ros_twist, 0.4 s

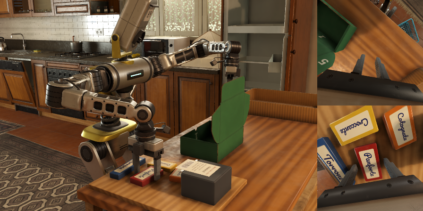R 446 -379 899, 0 0 -100, 100 -6 0, 76. L 443 276 1039, 0 -17 -98, -42 89 -16, 31. Base. Camera 1086 -1204 1405, -56 79 -26, 82 57 -3

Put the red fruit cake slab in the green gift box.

right_twist: {linear: {x: 0.000, y: 0.000, z: -0.011}, angular: {x: 0.00, y: 0.01, z: 0.00}}
right_gripper: {position: 0.069}
left_twist: {linear: {x: 0.000, y: 0.000, z: 0.000}, angular: {x: 0.00, y: 0.00, z: 0.00}}
left_gripper: {position: 0.031}
cmd_vel: {linear: {x: 0.000, y: 0.000}, angular: {z: 0.000}}
